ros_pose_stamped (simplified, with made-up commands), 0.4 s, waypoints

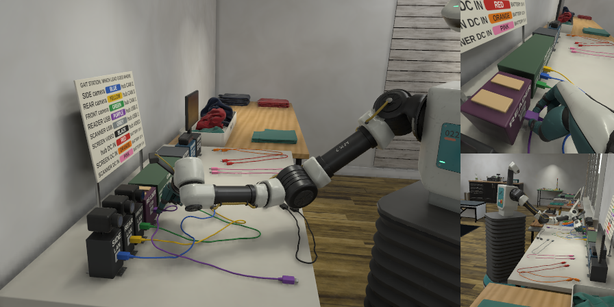R 508 -625 854, 36 -37 -86, -70 -71 2, 3, tips 15 34 124, 16 59 125, 6 45 62, -10 43 55, -22 42 50. Base. Camera 969 281 1325, -60 -75 -28, -79 62 2
pose: {position: {x: 0.5082, y: -0.6246, z: 0.8535}, orientation: {x: 0.893, y: -0.362, z: 0.243, w: 0.110}}
gripper: {position: 0.0033}
thumb: {thumb_x: 0.0150, thumb_y: 0.0337, thumb_z: 0.1235}
index: {index_x: 0.0159, index_y: 0.0589, index_z: 0.1251}
middle: {middle_x: 0.0063, middle_y: 0.0450, middle_z: 0.0623}
ring: {ring_x: -0.0100, ring_y: 0.0428, ring_z: 0.0555}
little: {little_x: -0.0218, little_y: 0.0416, little_z: 0.0504}
base: {forward: 0.0000, left: 0.0000, turn_left: 0.000}

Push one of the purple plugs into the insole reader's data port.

pose: {position: {x: 0.5176, y: -0.6293, z: 0.8533}, orientation: {x: 0.884, y: -0.382, z: 0.242, w: 0.114}}
gripper: {position: 0.0000}
thumb: {thumb_x: 0.0192, thumb_y: 0.0628, thumb_z: 0.1100}
index: {index_x: 0.0217, index_y: 0.0280, index_z: 0.1092}
middle: {middle_x: 0.0062, middle_y: 0.0444, middle_z: 0.0630}
ring: {ring_x: -0.0100, ring_y: 0.0426, ring_z: 0.0557}
little: {little_x: -0.0215, little_y: 0.0416, little_z: 0.0503}
